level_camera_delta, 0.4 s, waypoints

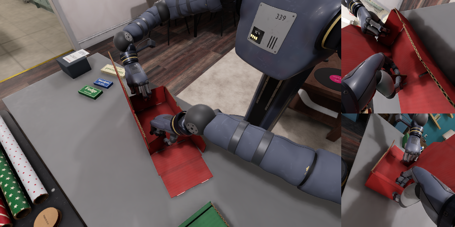R -122 471 503, 7 98 -16, 40 -17 -90, 12, tips 15 32 121, 22 58 122, 5 59 121, -10 40 59, -21 40 53. L -51 496 314, -31 94 -16, 54 4 -84, 0, tips 16 -34 107, 20 -49 106, 6 -48 65, -10 -43 56, -22 -41 51. Base. Camera 526, -4 75 66, 100 5 0

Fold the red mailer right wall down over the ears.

R502508500511500504488t503519494i499498499m500499499r500501499l500501498 L500503500500501500501t502481488i502511491m500501500r501501501l500500500 B500500500
